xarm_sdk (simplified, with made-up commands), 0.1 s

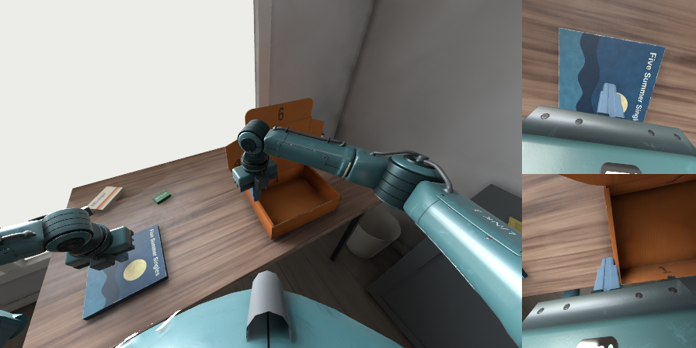R 479 28 125, 4 1 -100, 52 -85 1, 0. L 323 384 44, 19 13 -97, 46 -89 -3, 0. Base. Camera 113 2 547, 74 2 -67, 3 -100 0
right.set_servo_cartesian([479.1, 28.4, 124.7, 179.4, -2.0, 31.7])
right.set_gripper_position(0)
left.set_servo_cartesian([323.4, 384.1, 44.2, -178.5, -13.0, 27.2])
left.set_gripper_position(0)
base.move(0.0, 0.0, 0.0)

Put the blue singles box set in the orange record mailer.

right.set_servo_cartesian([479.1, 28.5, 124.7, 179.4, -2.0, 31.7])
left.set_servo_cartesian([322.3, 383.6, 24.6, -178.5, -13.0, 27.2])
base.move(0.0, -0.1, 0.0)
